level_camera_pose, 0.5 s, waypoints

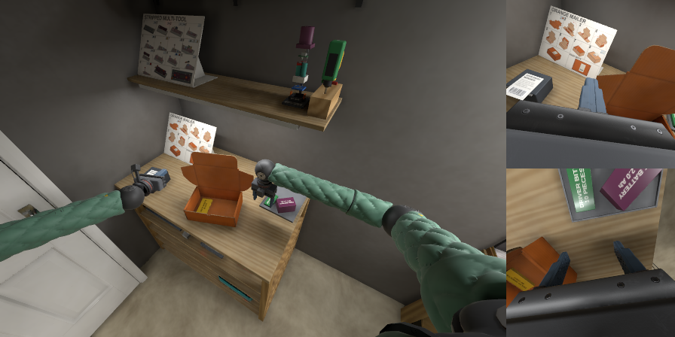R 51 733 591, -1 100 2, 87 1 -49, 78. L -412 589 642, 16 26 95, 99 0 -16, 0. Base. Camera 851, 0 66 75, 100 0 0
R513683398499600502587501451078 L397647411516526595599500484000 B500500500

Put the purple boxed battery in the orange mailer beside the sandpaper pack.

R534685402501600504545503411078
